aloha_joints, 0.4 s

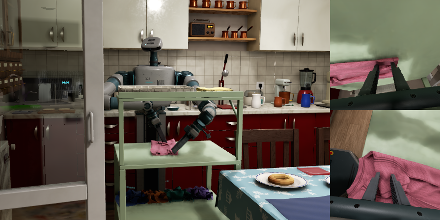R joints 73 33 -90 114 -103 62 -10, 516 -10 823, 0 42 -91, 100 1 0, 30. L joints 65 10 -54 41 94 -77 101, 768 -3 822, -7 -69 -72, 99 -12 2, 34. Torso joints 685. Base. Camera 2793 -467 1301, -97 20 -12, 20 98 1
[1.126, 0.173, -0.943, 0.724, 1.633, -1.351, 1.763, 0.27, 1.267, 0.578, -1.576, 1.985, -1.803, 1.086, -0.180, 0.24, 0.685, 0.000, 0.000, 0.000]

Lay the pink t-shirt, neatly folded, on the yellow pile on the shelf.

[1.125, 0.183, -0.939, 0.716, 1.633, -1.359, 1.748, 0.27, 1.266, 0.576, -1.576, 1.982, -1.801, 1.086, -0.182, 0.24, 0.685, 0.000, 0.000, 0.000]
